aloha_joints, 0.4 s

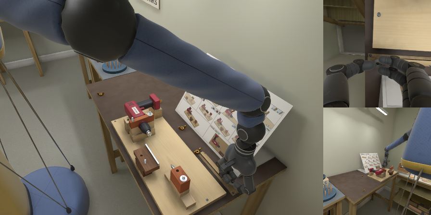R joints 81 62 -120 58 -54 15 5, 705 -841 32, 0 0 -100, 6 100 0, 8, tips 0 -18 158, 15 13 160, -15 13 160. Torso joints 938. Base. Camera 244 -1098 749, 42 66 -63, 85 -53 0
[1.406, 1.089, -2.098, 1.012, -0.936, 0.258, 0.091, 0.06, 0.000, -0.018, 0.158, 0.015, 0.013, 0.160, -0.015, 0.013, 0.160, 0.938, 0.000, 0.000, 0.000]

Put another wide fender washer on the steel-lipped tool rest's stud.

[1.525, 1.238, -2.065, 1.298, -1.043, 0.116, 0.155, 0.00, 0.000, -0.015, 0.157, 0.015, 0.011, 0.159, -0.015, 0.012, 0.159, 0.938, 0.000, 0.000, 0.000]
